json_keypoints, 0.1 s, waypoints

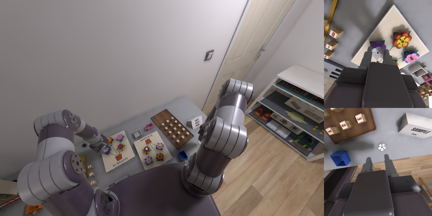R 280 -404 111, -1 1 -100, 23 -97 -1, 38. L 419 263 70, 0 1 -100, 69 -73 0, 34. Base. Head -17 50. Camera 16 -24 866, 62 -19 -76, -30 -96 0
{"right": {"points": [280.8, -404.2, 230.7, 273.4, -375.4, 110.9, 286.9, -431.7, 110.5]}, "left": {"points": [418.6, 262.6, 190.0, 437.6, 243.8, 69.9, 400.1, 283.2, 70.1]}, "base": [0.0, 0.0, 0.000], "head": [-0.300, 0.869]}

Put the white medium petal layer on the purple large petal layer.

{"right": {"points": [280.0, -403.3, 231.1, 272.9, -374.7, 111.3, 286.4, -431.0, 111.0]}, "left": {"points": [418.5, 262.9, 176.6, 437.7, 244.0, 56.5, 399.9, 283.7, 56.8]}, "base": [0.1, -0.5, 0.000], "head": [-0.298, 0.869]}
